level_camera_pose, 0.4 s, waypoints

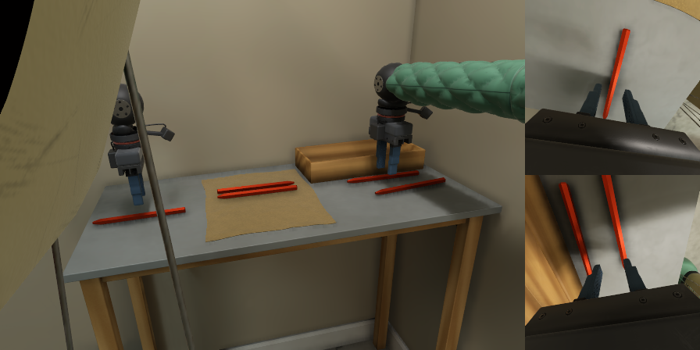R 298 336 859, 0 100 0, 29 0 -96, 39. L -301 340 757, 0 100 1, 22 1 -98, 39. Base. Camera 400, -2 37 93, 100 5 0
R575584465500600500529500404039 L425585439500600501522501402039 B500500500

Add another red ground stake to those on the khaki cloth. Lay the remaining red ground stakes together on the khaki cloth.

R591586464500600500531500405039 L423586438500600500522500402039
